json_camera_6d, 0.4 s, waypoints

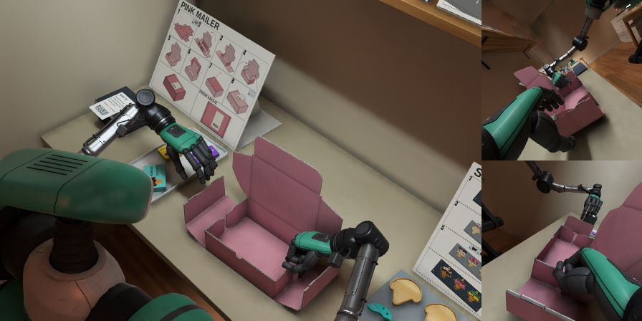R 121 255 1497, -35 76 55, -72 -59 36, 0, tips 35 65 102, 20 42 64, 5 40 64, -10 38 58, -22 38 55. L -118 39 1620, 33 87 36, -65 -7 76, 67, tips 15 -6 124, 21 -88 125, 4 -88 125, -12 -88 121, -27 -92 108. Base. Camera 1250, 0 -73 -68
{"right": {"position": [0.121, 0.255, 1.497], "rotation": [-0.598, 0.269, -0.755, -0.720, -0.593, 0.360], "gripper": 0.000, "thumb": [0.035, 0.065, 0.102], "index": [0.020, 0.042, 0.064], "middle": [0.005, 0.040, 0.064], "ring": [-0.010, 0.038, 0.058], "little": [-0.022, 0.038, 0.055]}, "left": {"position": [-0.118, 0.039, 1.620], "rotation": [-0.687, 0.487, -0.540, -0.645, -0.068, 0.761], "gripper": 0.067, "thumb": [0.015, -0.006, 0.124], "index": [0.021, -0.088, 0.125], "middle": [0.004, -0.088, 0.125], "ring": [-0.012, -0.088, 0.121], "little": [-0.027, -0.092, 0.108]}, "base": [0.000, 0.000, 0.000]}

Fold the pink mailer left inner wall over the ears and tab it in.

{"right": {"position": [0.121, 0.271, 1.507], "rotation": [-0.593, 0.236, -0.770, -0.718, -0.587, 0.374], "gripper": 0.000, "thumb": [0.036, 0.057, 0.108], "index": [0.020, 0.042, 0.063], "middle": [0.005, 0.040, 0.064], "ring": [-0.010, 0.038, 0.061], "little": [-0.021, 0.037, 0.054]}, "left": {"position": [-0.123, 0.041, 1.638], "rotation": [-0.681, 0.488, -0.546, -0.642, -0.038, 0.766], "gripper": 0.055, "thumb": [0.015, -0.013, 0.124], "index": [0.021, -0.083, 0.126], "middle": [0.004, -0.081, 0.126], "ring": [-0.012, -0.081, 0.121], "little": [-0.027, -0.083, 0.109]}, "base": [0.000, 0.000, 0.000]}
